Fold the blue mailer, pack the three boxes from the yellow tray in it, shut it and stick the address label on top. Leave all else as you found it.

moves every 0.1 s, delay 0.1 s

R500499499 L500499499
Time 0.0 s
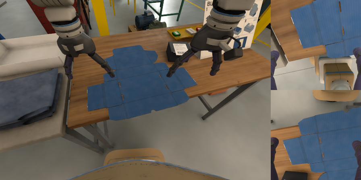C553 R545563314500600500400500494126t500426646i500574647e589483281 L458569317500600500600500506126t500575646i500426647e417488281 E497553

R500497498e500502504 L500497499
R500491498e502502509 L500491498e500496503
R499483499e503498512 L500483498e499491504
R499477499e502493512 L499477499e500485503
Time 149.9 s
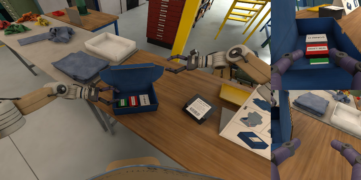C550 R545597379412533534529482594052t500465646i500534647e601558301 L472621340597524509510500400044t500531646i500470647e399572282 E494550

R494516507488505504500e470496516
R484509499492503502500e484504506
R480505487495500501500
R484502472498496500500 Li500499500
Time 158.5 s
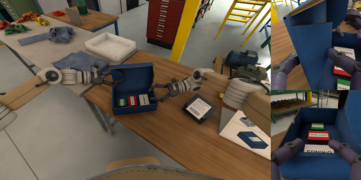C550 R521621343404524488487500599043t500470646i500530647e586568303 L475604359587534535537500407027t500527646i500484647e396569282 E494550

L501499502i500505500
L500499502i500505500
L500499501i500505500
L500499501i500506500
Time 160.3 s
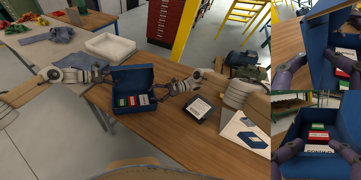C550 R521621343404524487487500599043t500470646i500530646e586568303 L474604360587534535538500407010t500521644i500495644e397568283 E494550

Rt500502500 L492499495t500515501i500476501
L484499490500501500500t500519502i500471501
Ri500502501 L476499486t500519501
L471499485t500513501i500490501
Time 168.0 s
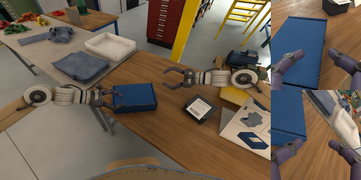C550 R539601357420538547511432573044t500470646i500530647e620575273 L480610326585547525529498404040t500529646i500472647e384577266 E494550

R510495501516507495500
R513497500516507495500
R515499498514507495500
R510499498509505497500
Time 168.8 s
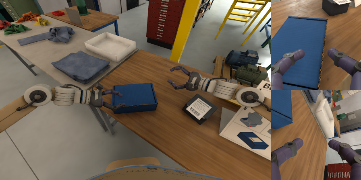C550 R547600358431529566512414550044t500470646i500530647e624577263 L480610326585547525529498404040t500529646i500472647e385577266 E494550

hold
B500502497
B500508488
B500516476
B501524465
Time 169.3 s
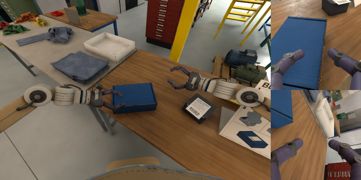C550 R546600358431529566512414550044t500470646i500530647e622577262 L479610326585547525529498404040t500529646i500472647e383577267 E494550

B501532454
B502539443
B502544435
B503548430
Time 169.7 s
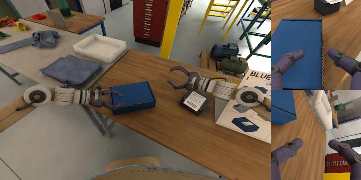C550 R546600358431529566512414550044t500470646i500530647e623577264 L479610326585547525529498404040t500529646i500472647e384577266 E494550

B503551425
B504554421
B503552424
B503551425
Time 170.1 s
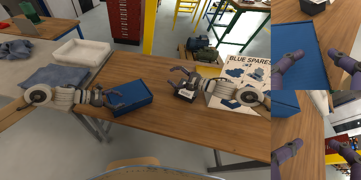C550 R546600359431529566512414550044t500470646i500530647e622577260 L480610326585547525529498404040t500529646i500472647e383577270 E494550

B503548429
B503544436
B502538445
B501531455
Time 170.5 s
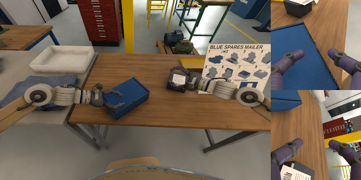C550 R547600359431529566512414550044t500470646i500530647e624577264 L480610326585546525529498404040t500529646i500472647e385577267 E494550

B500523466
B500514479
B500506491
hold
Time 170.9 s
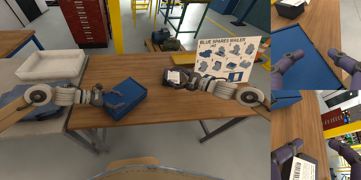C550 R547600358431529566512414550044t500470646i500530647e625577264 L480610326585546525529498404040t500529646i500472647e385577267 E494550

hold
hold
hold
E498499
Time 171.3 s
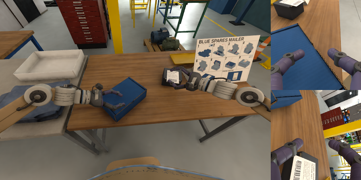C550 R546600358431529566512414550044t500470646i500530647e624577263 L480610326585547525529498404040t500529646i500472647e384577266 E494550

E481493
E453484
E425474
E413469
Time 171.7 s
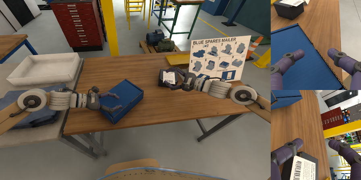C548 R532601362424529558506414551044t500470646i500530647e619577276 L470611323582547534539498408040t500529646i500472647e381578253 E488548

E422472
E449482
hold
hold
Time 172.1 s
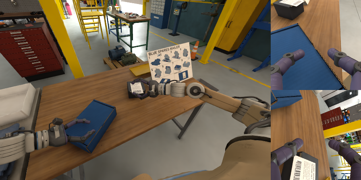C542 R491603365410529533491414550044t500470646i500530647e600580309 L443613309568547557565498424040t500529646i500472647e379580216 E470542

hold
hold
hold
hold
R509500499506503500500t500505500i500495500
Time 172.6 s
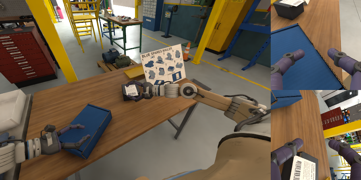C541 R488603365409529531490414550044t500470646i500530647e598580311 L441613308567547558566498425040t500529646i500472647e380580213 E469541

R517502498512506501500
R521503498515507501500t500505500i500495500
R521503498514507501500t500505500i500495500
R521503499515507501500t500504500i500495500
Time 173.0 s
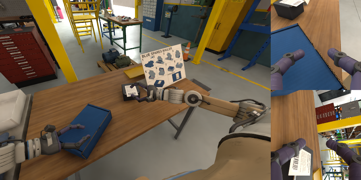C541 R496605365412521544494406534032t500475646i500525646e605581304 L441613308567547558566498425040t500529646i500472647e380580213 E469541

R520503499515507502500t500507498i500489497
R520503499514507502500t500501500i500498500
R520503498514507501500t500507498i500490497
R520503498515507501500t500498501i500503501
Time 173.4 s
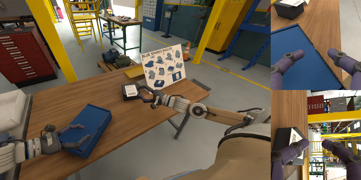C541 R506606366417509555498401513021t500480645i500518645e608583295 L441613308567547558566498425040t500529646i500472647e380580214 E469541

R519503499514507501500i500503501
R512501499508504501500
hold
hold
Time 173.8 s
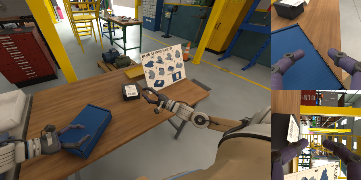C541 R511607366421500561500400500025t500479646i500520646e608586291 L441613308567547558566498425040t500529646i500472647e380580214 E469541

hold
hold
R495512503
R490526506
R488532508
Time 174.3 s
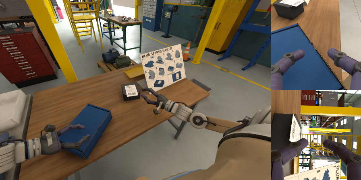C541 R509613367421500561500400500025t500479646i500521646e604590291 L441613308567547558566498425040t500529646i500472647e380580214 E469541

R488530508
R488525508
R487517509
R484509511500501499500
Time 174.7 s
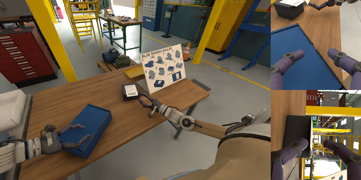C541 R504624372420500561500400500025t500478646i500521646e595597292 L441613308567547558566498425040t500529646i500472647e380580214 E469541

R482502512
R482499513
R484499512
R490498507
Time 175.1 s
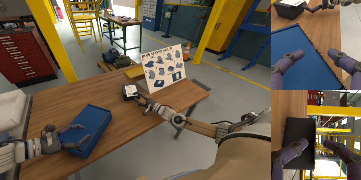C541 R496625377421500561500400500025t500478646i500521646e587600296 L441613308567547558566498425040t500529646i500472647e380580214 E469541

hold
hold
hold
hold
Rt500505500i500496500
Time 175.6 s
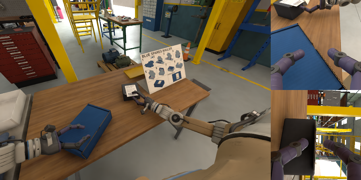C541 R495625378421500561500400500025t500478646i500521646e586600297 L441613308567547558566498425040t500529646i500472647e380580213 E469541

hold
Ri500496500
Rt500505500i500496500
Rt500504500i500496500
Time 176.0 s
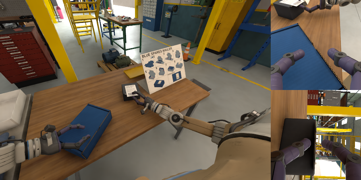C541 R495625378421500561500400500016t500484646i500517646e586600297 L441613308567547558566498425040t500529646i500472647e380580214 E469541

Rt500505500i500496500
Rt500505500i500496500
Rt500505500i500496500
Rt500505500i500496500
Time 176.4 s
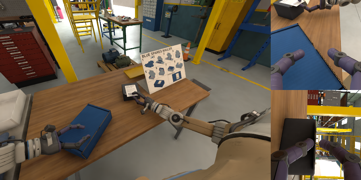C541 R495625378421500561500400500006t500489646i500513646e586600297 L441613308567547558566498425040t500529646i500472647e380580214 E469541

Rt500505500i500495500
Ri500495500
Ri500495500
Rt500505497i500491496
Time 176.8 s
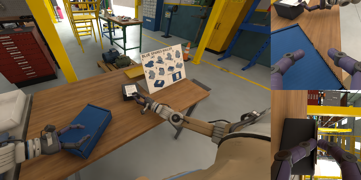C541 R495625378421500561500400500000t500494646i500509647e586600297 L441613308567547558566498425040t500529646i500472647e380580214 E469541

Rt500517490i500475485
Rt500527482i500463473
Rt500529480i500461469
R501498498i500461470
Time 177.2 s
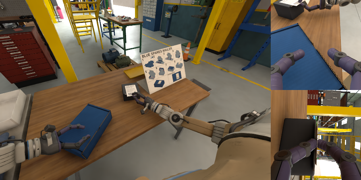C541 R495625378421500561500400500000t500495645i500507646e586600297 L441613308567547558566498425040t500529646i500472647e380580213 E469541

R502497496
R502495493t500527482
R503490491
R502483491
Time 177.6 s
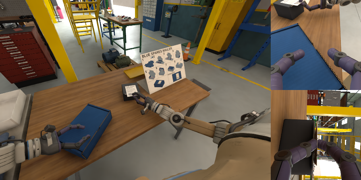C541 R496623376421501561500400500000t500496644i500506645e588599296 L441613307567547558566498425040t500529646i500472647e380580213 E469541

R501477491
R501470492
R501464495e515487506
R501469496
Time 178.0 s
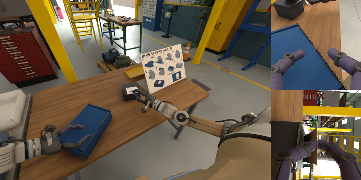C541 R496611374421501561499400500000t500496644i500506645e594595296 L441613308567547558566498425040t500529646i500472647e380580214 E469541

R500484498
hold
R500498499
hold
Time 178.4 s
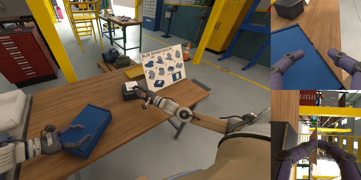C541 R496608373421501561499400500000t500496644i500506645e596594297 L441613308567547558566498425040t500529646i500472647e380580214 E469541

R494498493500496500500 L498497500501502504500t500488500i500512500
R482497483499489499500 L493494503504504510500
R473497477498485497500 L489491505505506514500t500487500i500513500
R471496475498483496500 L488491505505507516500t500496499i500506498
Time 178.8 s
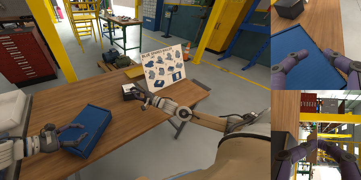C541 R489607367414503551498400502000t500496644i500506645e595593300 L439612309564552557562510422018t500517646i500483647e378577216 E469541

R471496473498482496500 L488491506505507517500t500486495i500520492
R471496473497483497500 L488490506506507517500t500495498i500507497
R470496474497483497500 L489490505506507516500t500486494i500519491
R470496474497482497500 L488491505505506516500t500501501i500498502
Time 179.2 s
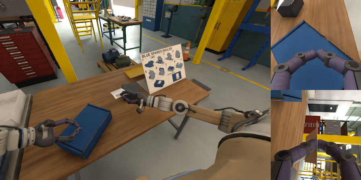C541 R476607356404509528492400504000t500496644i500506645e591590306 L433609312556562555548530418000t500508643i500495643e377569222 E469541

R470496474498482496500 L488491505505506517500t500492497i500512495
R471496474498483496500 L488491505505507517500t500505502i500494503
R470496474498483496500 L489491505506507516500t500501501i500498502
R470496474497483497500 L489491505505507516500t500503502i500496503
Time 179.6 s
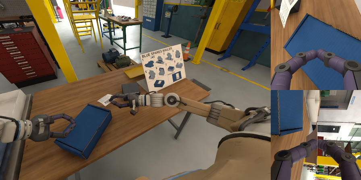C541 R463606344401514502486401505000t500496644i500506645e582589314 L428606315545570556531546417001t500510645i500493644e376563226 E469541

R470496474497483497500 L489491505505507516500t500497499i500503499
R470496474498482496500 L489491505506507517500t500501501i500497501
R471496475498483496500 L489492504505506516500i500497501
R469496474498483496500 L489491505505506516500
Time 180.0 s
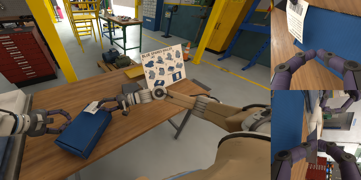C541 R450605333405518476480402504000t500496644i500506645e567586322 L423602317533575557509558419002t500510645i500491645e376557229 E469541

R477497480498487497500 L489492505505506516500
R489497490 L489491505506507517500
L493493508505506515500
R502498499 L499496515504505512500
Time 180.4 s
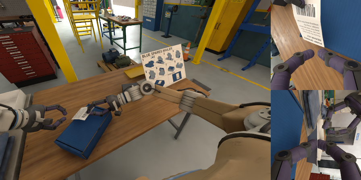C541 R444605328408520465477403504000t500496644i500506645e558583324 L418600320522577560490563423005t500511646i500490646e377553231 E469541

L507501526503503508500
L515506536502501504500
L516507533
L509503515
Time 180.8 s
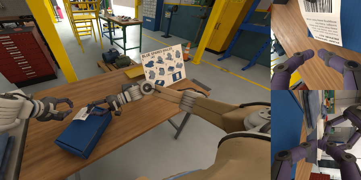C541 R444604328408520465477403504000t500496644i500506645e558583324 L422602334517577562480564426005t500511646i500490646e385552242 E469541

hold
L500498498
L500498499500500500500
hold
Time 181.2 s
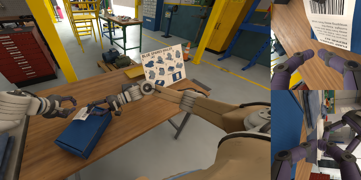C541 R444604328408520466477403504000t500496644i500506645e558583324 L423602335517577562480564426005t500511646i500490646e386552243 E469541

hold
hold
R500509497499500496500 L503508497e500504499
R500519497498500493500 L506517496e501508499
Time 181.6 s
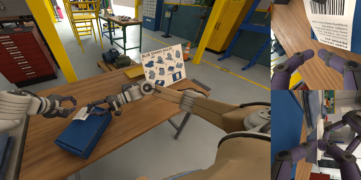C541 R444606327409522465475403504000t500496644i500506645e558583324 L423604334517577562480564426005t500511646i500490646e386552243 E469541

R501522497497500492500 L507521496
R501521497497500492500 L507520496
R501512497498500494500 L507519496
L507518496
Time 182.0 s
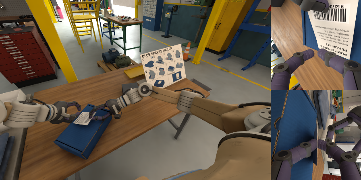C541 R445615327412530464465407508000t500496644i500506645e555583324 L426613333516577562480564426005t500511646i500490646e387557242 E469541

L507518495
L506516496
L504513497
R500499499t500521488i500469480 L502509498
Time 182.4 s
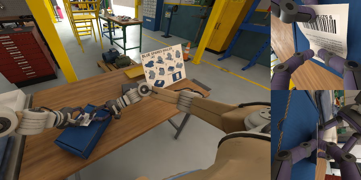C541 R445615327412531464464407508000t500496644i500506645e555583324 L428620332517577562480564426003t500509645i500490646e388562242 E469541

Rt500507497i500488495 L501505499
Rt500499500i500501500 L500503499t500505502
R500499499t500497500i500503500 L500502499t500507503
Rt500495500i500505500 Lt500509504
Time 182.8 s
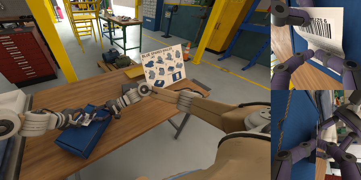C541 R445615327412531464464407508000t500494645i500508646e555583325 L428621333517577562480564426000t500506643i500490646e388563242 E469541

Rt500491500i500508500 Lt500510504
Rt500489501i500506501 Lt500511505
Rt500490501 Lt500511505
Rt500493501 Lt500512505
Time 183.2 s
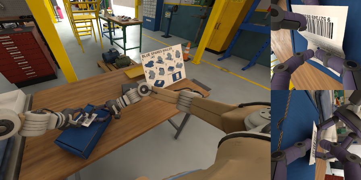C541 R444615327412531464464407508012t500486645i500514646e555583325 L428621333517576562480565426001t500507644i500490646e388563242 E469541

Rt500495501 Lt500513505
Lt500514505
Rt500498501
Rt500499501 Lt500515505
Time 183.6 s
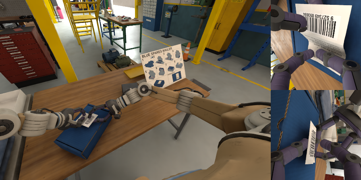C541 R444615327412531464464407508017t500481646i500515647e555583325 L428621333517576562480565426002t500508645i500490646e388563242 E469541

R502499498t500500501 Lt500516505
R512499494t500501500 L496503499
R521498491t500502500 L494504500t500517505
R516498493 L494504500t500517505
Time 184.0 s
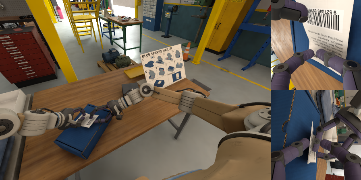C541 R449615325412531464464407508016t500482647i500515647e560584324 L428620333517576562480565426003t500509645i500490646e388563242 E469541

R505498497t500503500 L495504499t500518505
hold
Lt500518505
hold
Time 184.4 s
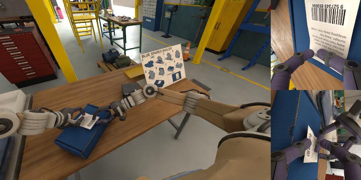C541 R450615325412531464464407508014t500484647i500515647e561584324 L427620334517576562480565426004t500510645i500490646e388563242 E469541

hold
Lt500519506
hold
R499499500
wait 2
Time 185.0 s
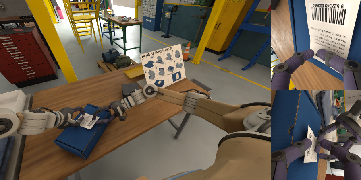C541 R450615325412530464464407508013t500485647i500515647e561584324 L427620334517576563480565427004t500510645i500490646e387563242 E469541

Lt500518505
hold
R502498499501500501500t500504499i500496500
R514496499505499506500t500507497i500492497
R527496500508499511500t500505500i500496500
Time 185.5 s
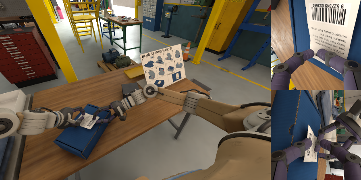C541 R453614325411529465468406505007t500488646i500512646e564584323 L428620334517576563480565427004t500510645i500490646e388563242 E469541

R530503504509499513500t500504500i500496500
R523512508508499512500t500502501 Lt500517505
R511525507505500507500t500504500i500496500
R501534503502500503500t500504500i500496500 L497505497
